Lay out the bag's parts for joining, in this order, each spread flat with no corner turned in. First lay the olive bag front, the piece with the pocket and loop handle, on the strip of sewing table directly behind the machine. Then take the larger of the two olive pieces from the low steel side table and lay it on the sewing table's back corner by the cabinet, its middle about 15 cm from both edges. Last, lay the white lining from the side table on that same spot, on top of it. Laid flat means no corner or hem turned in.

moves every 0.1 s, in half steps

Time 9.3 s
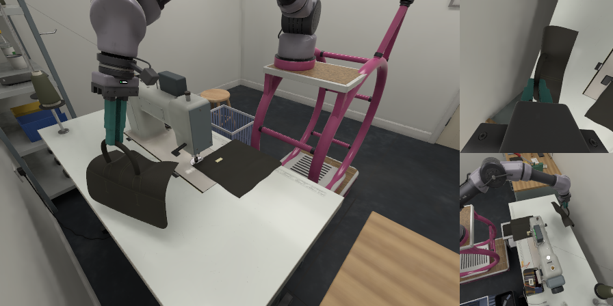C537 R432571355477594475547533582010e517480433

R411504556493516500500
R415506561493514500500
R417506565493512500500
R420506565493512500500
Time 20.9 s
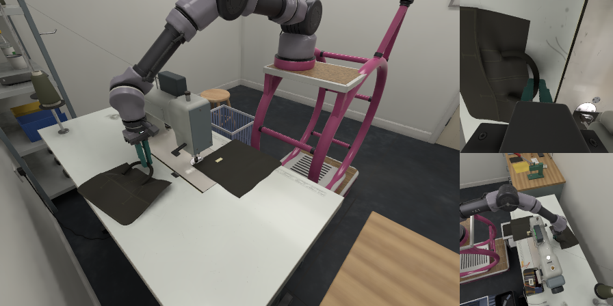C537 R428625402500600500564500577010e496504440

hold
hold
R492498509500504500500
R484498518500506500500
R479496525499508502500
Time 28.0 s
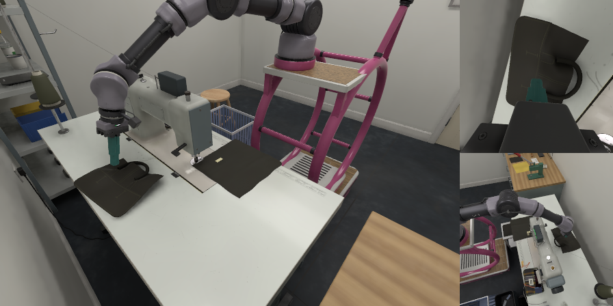C537 R408614390483597481542524588000e491504445

R561476476516472494500
R556478479513476494500
R543482485509482497500
R532486487507488497500
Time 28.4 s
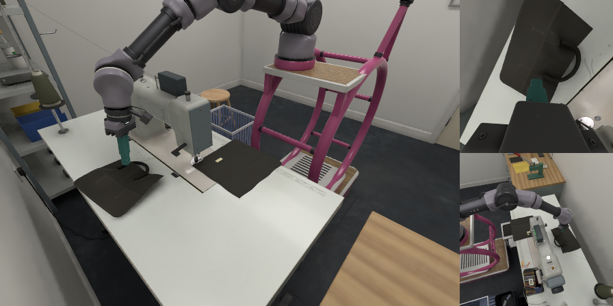C537 R420610385489599488526514596000e497499441

R516494494504494498500
hold
hold
hold
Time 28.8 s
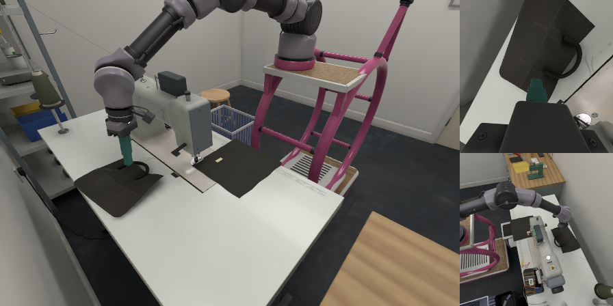C537 R422610384490599490523512597000e497499440

R499498504502492501510
R495500511502484501509
R491504518503478499500
R487506523504470501513
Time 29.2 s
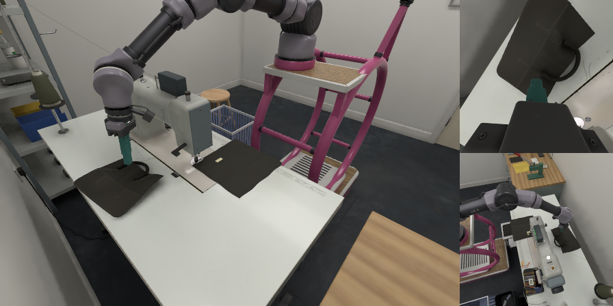C537 R420610386491599490513511599009e496500442

R486506525504466501500
R485504523503466502510
R484506525503466502500
R486506525504464501505
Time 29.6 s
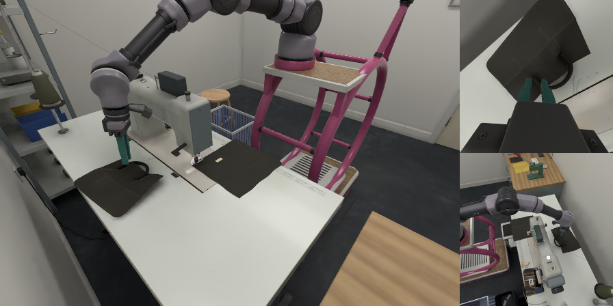C537 R417612391493599491486508599018e491502446

R485506526504464501500
R485506523504464501505
R484506525504464501500
R486506525504464501506
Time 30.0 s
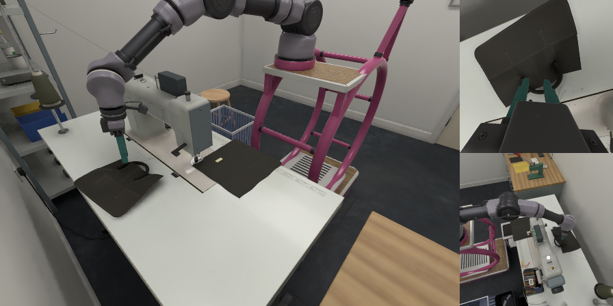C537 R413614396495600493463505593028e487506450

R486506525503466502500
R486508525503466502505
R485508526504464501500
R485508526504466501504
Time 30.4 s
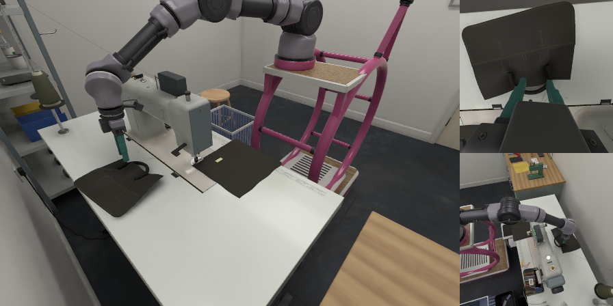C537 R409617403496600495437502577039e484509453

R487516523503470499500
R490526522503476499500
R494538517502484501500
R500542512
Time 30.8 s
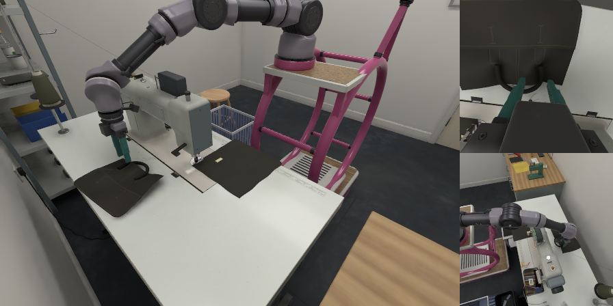C537 R407623407497600496423500564043e481515456

R501538506
R501530503
R502526501
R502522501499500502517
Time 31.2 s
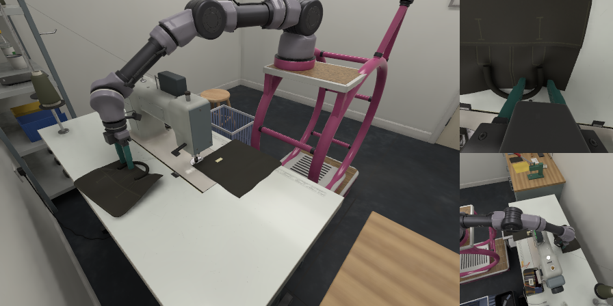C537 R406631408497600496423500564043e481521456

R504514501
hold
hold
hold
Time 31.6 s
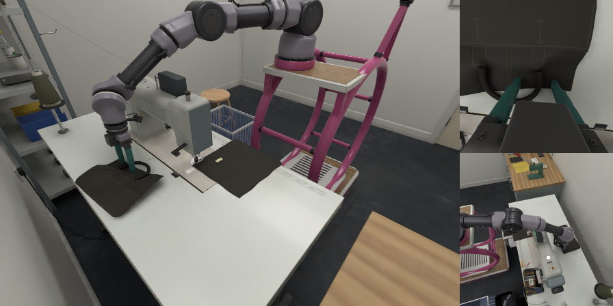C537 R406632408496600496423500564060e481522456

hold
R504504501501500498520
hold
hold
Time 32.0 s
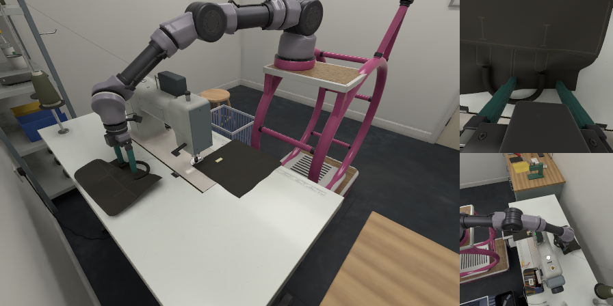C537 R406632408497600496423500564080e481522456

hold
hold
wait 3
R508502505501504498500
R515502510505508496500
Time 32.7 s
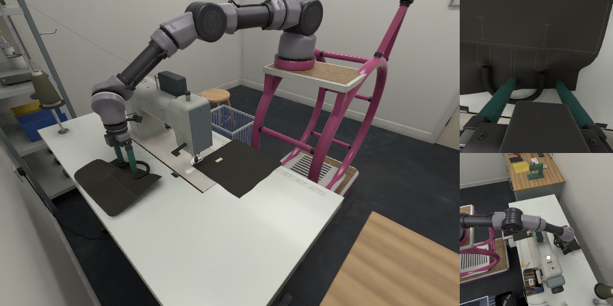C537 R407632408497600497424500565080e481522456

R520502510507510493500
R521502511507510493500
R520502510506508494500
R516498508506506494500
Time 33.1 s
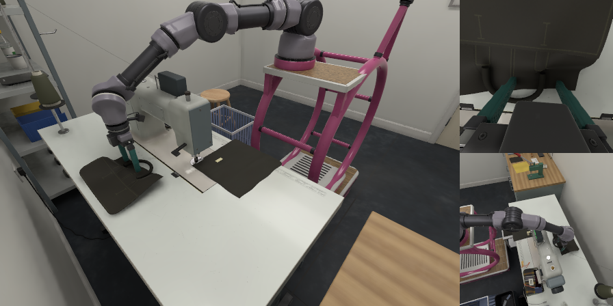C537 R410632410501600501428500570080e482522455

R513482502502506497500
R508460491499506502500
R506432480497508505500
R511422469497512505500
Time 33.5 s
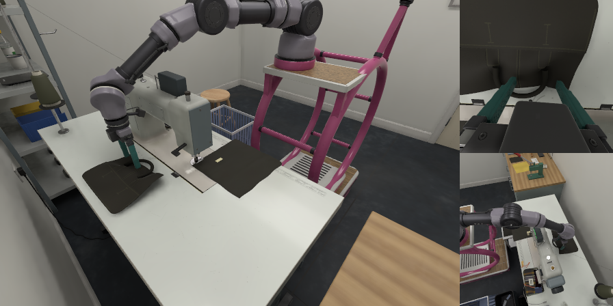C537 R411625408501600501432500573080e483514454

R520430458497522505500
R528448449498532503500
R532460444498534503500
R532468447498534503500
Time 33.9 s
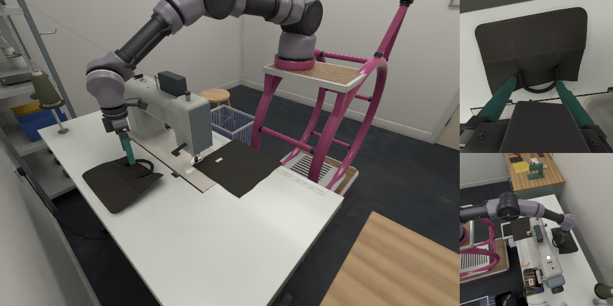C537 R416613398498600499449500586080e489505448

R530472450498534503500
R527474455498530503500
R520480465499522502500
R515484477499516502500
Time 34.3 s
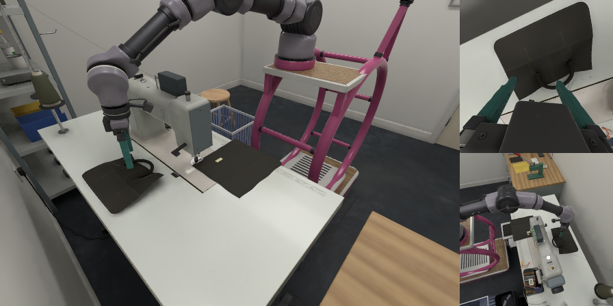C537 R421609389496600498467500595080e494502442

R508490488
hold
hold
hold
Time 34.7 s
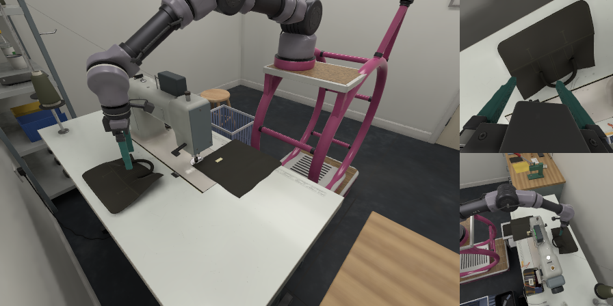C537 R423607387495600498472500596080e495502441

R498504506500492500497
R495510516500484500491
R490518522500476500500
R488522526500470500484
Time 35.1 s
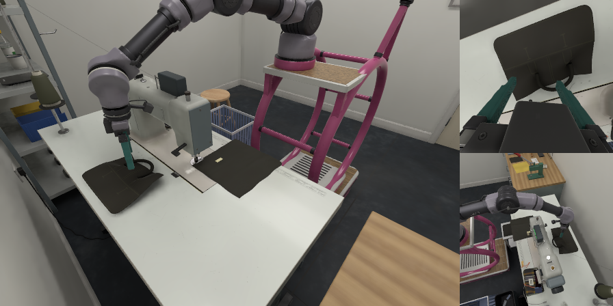C537 R421610390495600498462500592080e493502443

R486526529500466500500
R485526531500464500493
R485526531500466500500
R484528528500468500497
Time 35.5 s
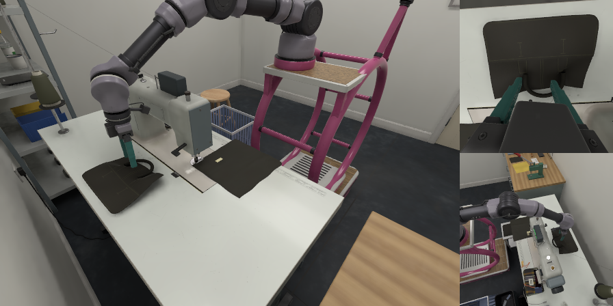C537 R417617397496600497437500577054e489505448

R489536524500474500500
R491544521499482502500
R497542512499490502500
R499540509
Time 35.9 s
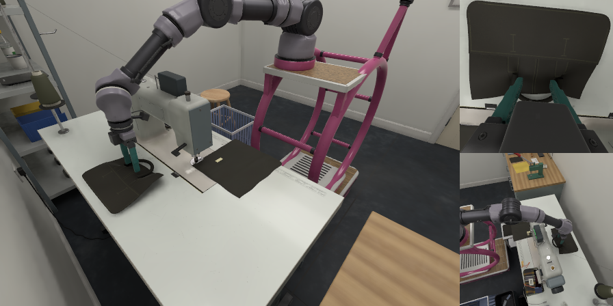C537 R415627400497600496428500569054e485512451

R499534504
R502528501500500500526
R503514499
hold
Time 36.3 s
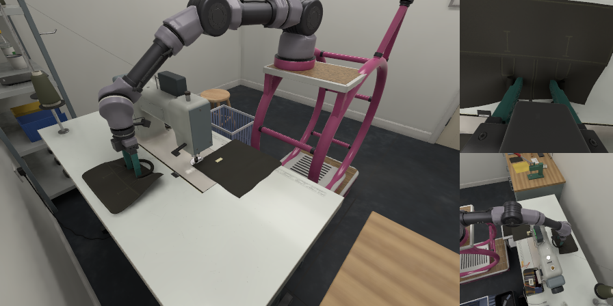C537 R415632401497600496428500569054e485517451

hold
R502498501
hold
hold
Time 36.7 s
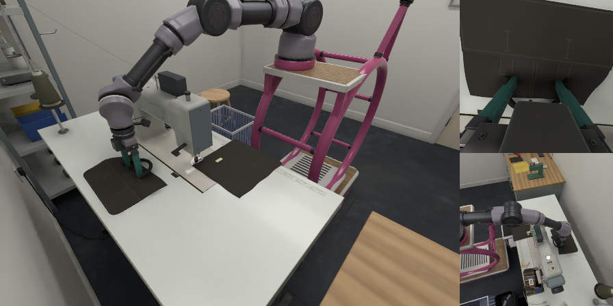C537 R415632401497600496428500569077e484517451

hold
hold
hold
R502500501502500501490
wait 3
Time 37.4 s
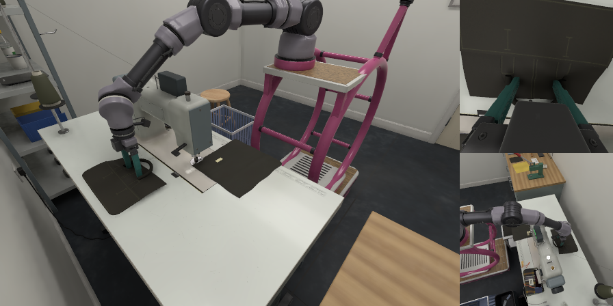C537 R415632401497600496428500569067e485518451

hold
hold
R503488499
R503472499
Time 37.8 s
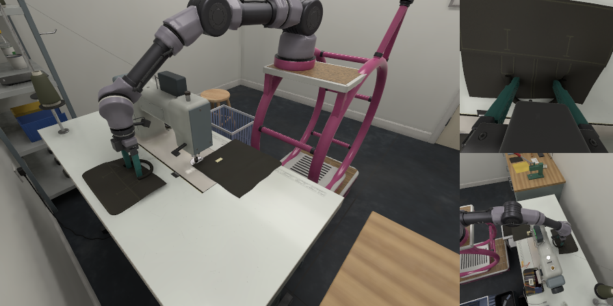C537 R415632401497600497428500569067e485517451

R508454495500500500504
R515444488
R527444477500500500510
R537458465
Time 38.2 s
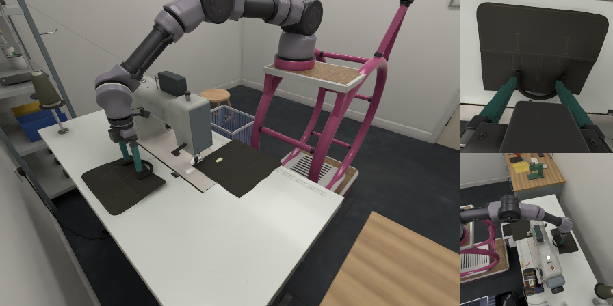C537 R418621398497600496428500569077e487507450

R538472463500500500503
R532482473
R521486483
hold
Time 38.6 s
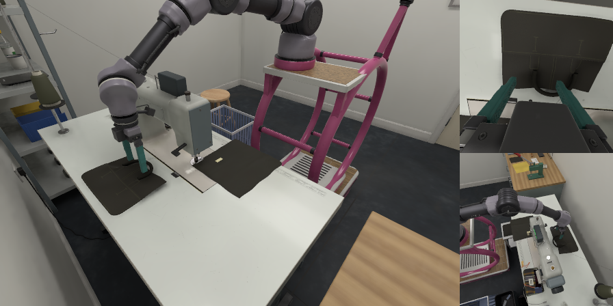C537 R424617392496600496428500569080e491503446

hold
hold
hold
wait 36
R512480489499500502490
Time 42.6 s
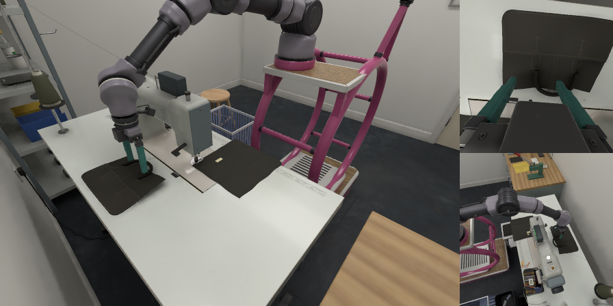C537 R424617392497600496428500569080e491503446

R522460474499500502471
R535438458498500503500
R544430450498500503460e529450488
R554428442496500502469e534450484
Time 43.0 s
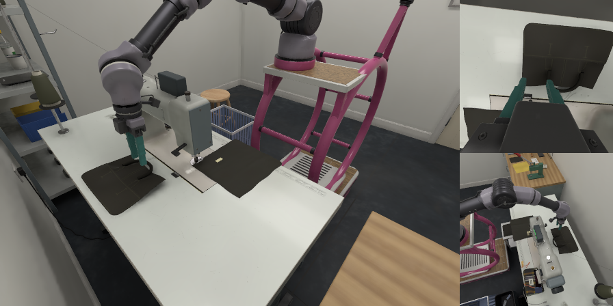C537 R432604382494600495428500569034e496493444

R563438441
R576450438
R584466440
R590478442
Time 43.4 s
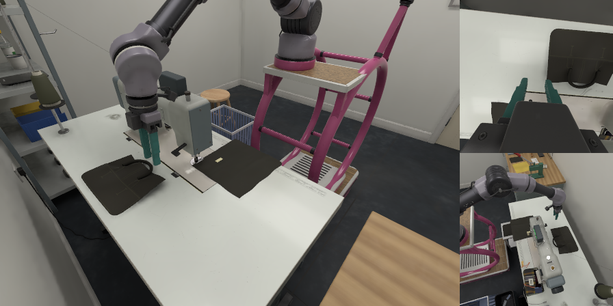C537 R449595369494600494428500569035e507485438

R593484446
R598486459
R605490475
R607494493
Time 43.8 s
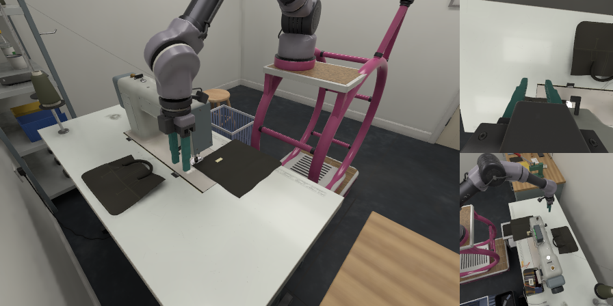C537 R471593361494600494428500569035e519478432

R609500509
R606502524
R603504536
R602504541
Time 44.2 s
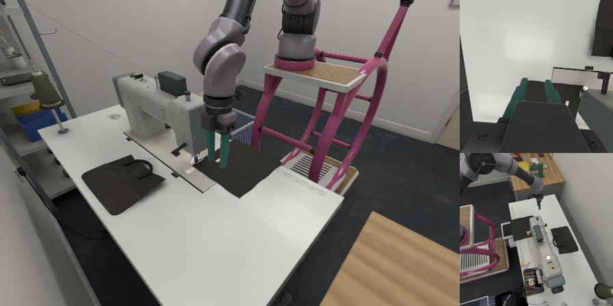C537 R494595366494600494428500569035e530466433

R602506541500500500500
R602506541
R601506542
R601504542
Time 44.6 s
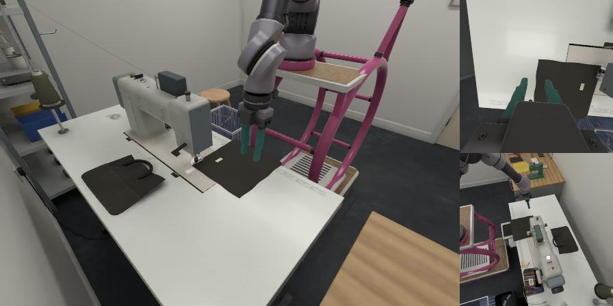C537 R516596375494600493428500569035e543457434

R601506542
R601506542
R602506541
R602508541
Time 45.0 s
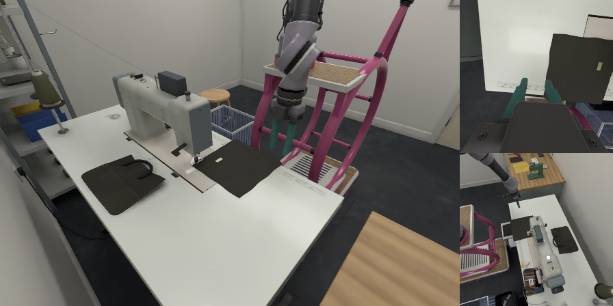C537 R538598384494600493428500569035e556452435

R600512541
R595522541
R592536541
R588550541
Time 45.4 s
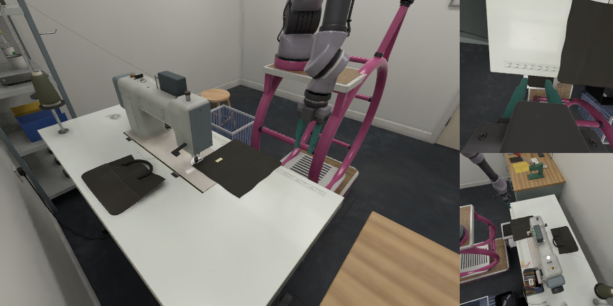C537 R559605393494600493428500569035e570451434

R579562537
R568574535
R559582531502500501500
R547590523
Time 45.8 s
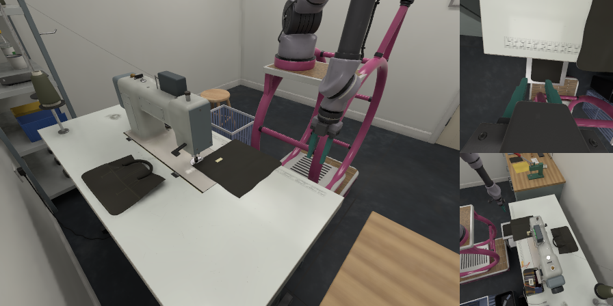C537 R573622400493600495428499569035e582462426

R535598516
R518602509
R508604503
R501604498
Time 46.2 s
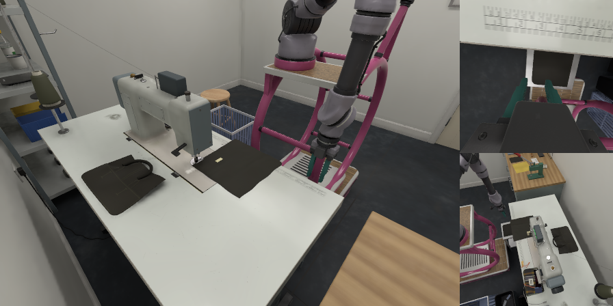C537 R576645401493600495428499569035e586482415

R496604495
R493600496
R495592497
R497572498
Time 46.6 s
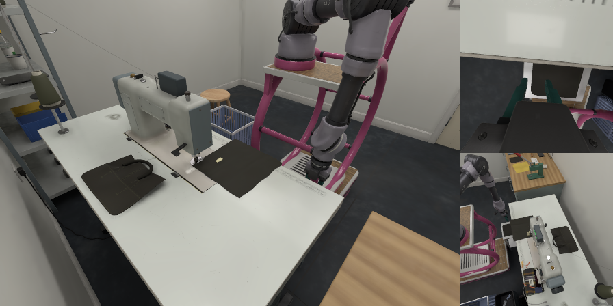C537 R575667400493600495428499569035e585504408

R498548499
R498522499
hold
hold
hold
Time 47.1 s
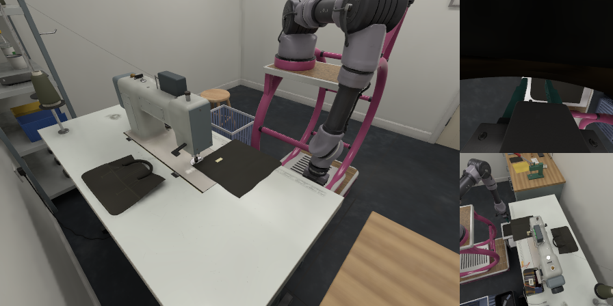C537 R575672400493600494428499569035e584511407

R502498501
hold
hold
hold
R499500502
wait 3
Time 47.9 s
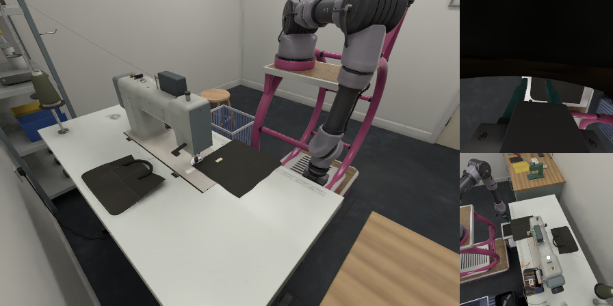C537 R575672400493600494428499569035e584512407

R500518500
R500540500
R500558500
R499564497
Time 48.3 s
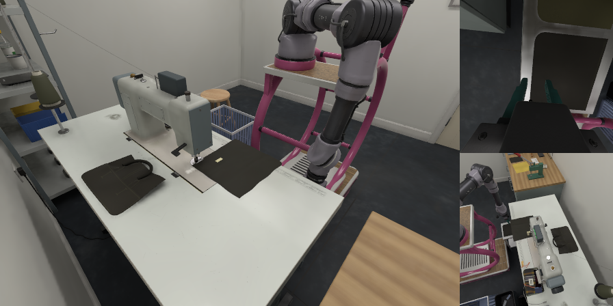C537 R575682399493600495428499569035e584520406

R498556499
R498542499500502500500
R500532500
R500526500
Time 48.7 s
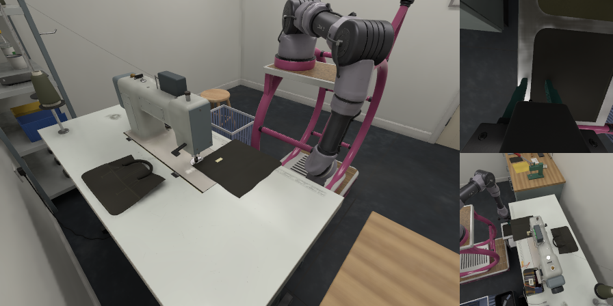C537 R574692399493600495428499570035e583530406

R499514502
hold
R501504503498500499466
hold
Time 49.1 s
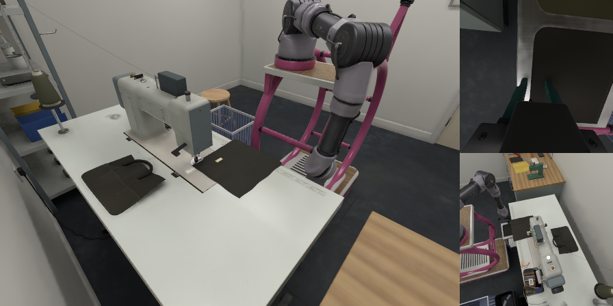C537 R574692399494600495429499570034e583532406

hold
hold
R500504500
hold
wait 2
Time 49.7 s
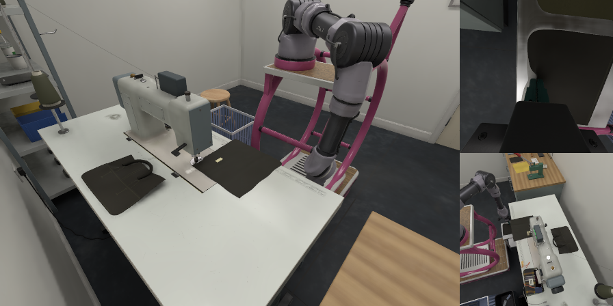C537 R574692399494600495428499570002e583532406

Re509506501
hold
Re519508503
Re524508504
